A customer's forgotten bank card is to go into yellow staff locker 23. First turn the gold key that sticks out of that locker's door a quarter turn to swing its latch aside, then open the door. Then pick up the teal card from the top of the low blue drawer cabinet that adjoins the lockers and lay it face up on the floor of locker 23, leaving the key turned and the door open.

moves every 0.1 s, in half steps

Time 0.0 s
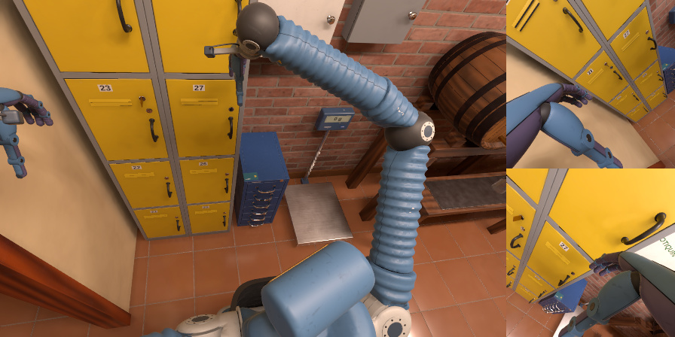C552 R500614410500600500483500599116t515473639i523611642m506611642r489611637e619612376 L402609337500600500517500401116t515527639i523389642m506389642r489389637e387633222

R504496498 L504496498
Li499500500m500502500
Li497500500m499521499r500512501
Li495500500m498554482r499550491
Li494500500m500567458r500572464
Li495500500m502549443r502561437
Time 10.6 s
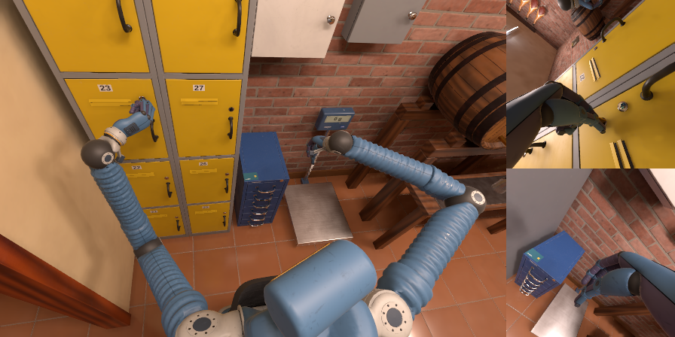C552 R591720439500600500483500599024t514522645i523561642m506561642r490562637e709679368 L420655429483500599405526484001t516470644i515445642m506465580r491469570e425772344

Lt499501499i500502501
Li500505500
Li500506500m500501501
Li500505500
Lt500493499i501506497m500501500
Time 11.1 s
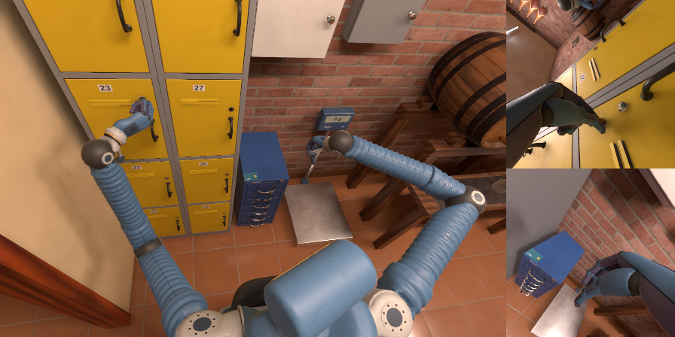C552 R591720439500600500483500599024t514522645i523561642m506561642r490562637e709679368 L420655429483500599405526484000t516470644i515448643m506465581r491469570e425772344

Lt500479497i502518491m500500497r500499497
Lt501466494i504527484r500500496
Lt502464493i505530483m500500496r500500496
Lt503465494m501500496r500499496
Lt503467494r500499496
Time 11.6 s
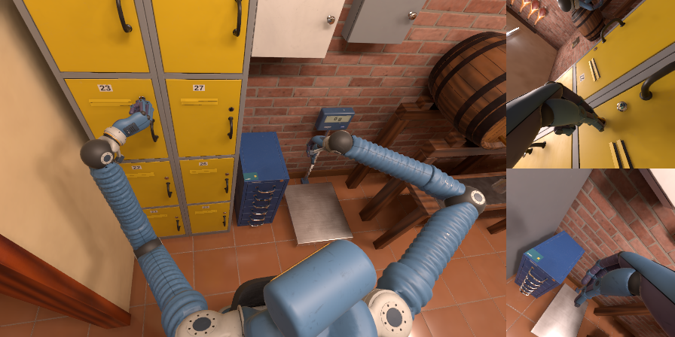C552 R591720439500600500483500599024t514522645i523561642m506561642r490562637e709679368 L420655429484500599405526484000t515465644i515449642m506463578r491468565e425772343

Lm500500496
Li505530482m500500496r500499497
L504496498500498498500
L502496498501498486500r500499497
L502496496504498474500i505530483m501500496r500499497
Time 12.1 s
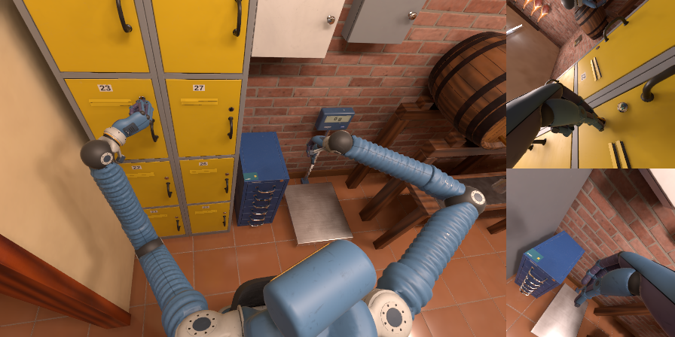C552 R591720439500600500483500599024t514522645i523561642m506561642r490562637e709679368 L420655429484500599406531485000t515465644i515449642m506463577r491466560e426772344

L503496492506498468500
L503494488506500466500r499498498e557526518
L503494482506502466500e559524520
L503494478506504466500
L500494476504504466500
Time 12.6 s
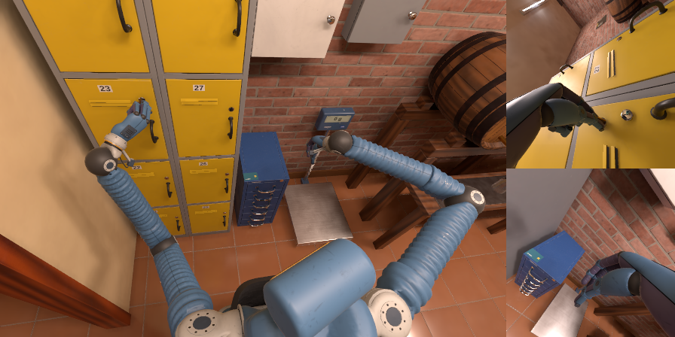C552 R591720440500600500483500599024t514522645i523561642m506561642r490562637e709679368 L420655427488500599419558490000t516465644i515449642m506463577r490464558e438778348

L500494474504504468500
L501494480503502478500
hold
L501492492
hold
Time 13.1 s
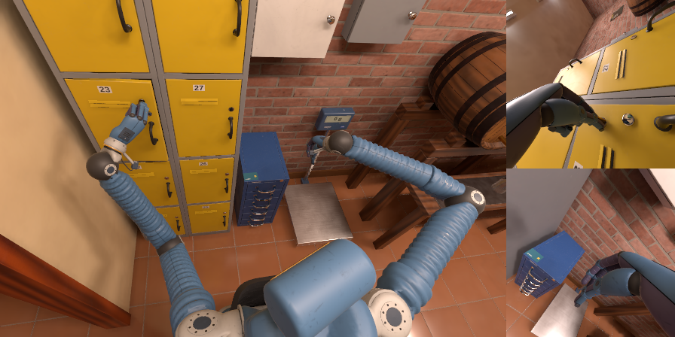C552 R591720439500600500483500599024t514522645i523561642m506561642r490562637e709679368 L420655425490499600427568493000t516465644i515449642m506463577r490464558e444780349

L501492490500498496500
L501492484501500484500e505512492
L499492478502502472500e501522480
L498492474502504468500e496526474
L498492474502504466500e498524476
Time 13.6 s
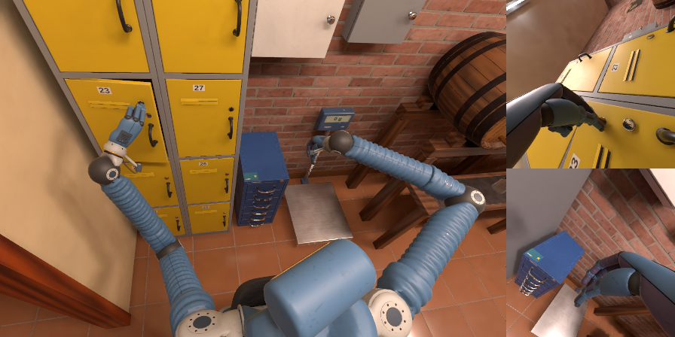C552 R591720439500600500483500599024t514522645i523561642m506561642r490562637e709679368 L420655422494500600440580496000t516466644i515449642m506463577r490464558e444783346

L496492476502504464500e509524481
L497492478502504462500e509524481
L499492482501502460500e524520493
L499492488501500456500e534520500
L500492494500498436500t503466493i504528483m500500496e554520505
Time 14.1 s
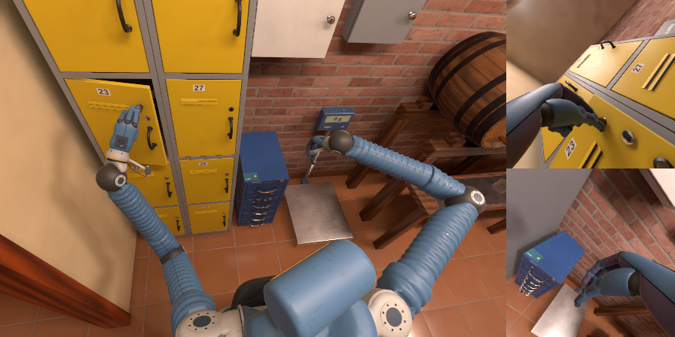C552 R591720439500600500483500599024t514522645i523561642m506561642r490562637e709679368 L420655419498499600474596500000t516466644i516449642m506463577r490464558e447789343

L500492496501498416500e583518519
L500492496502498408500e617504543
L500492496502498406500t504465493i503527485e638486561
R500496498 L498492496500500406500e639466567
L496492496500500408500t502465493i503528484m501500496e622454562
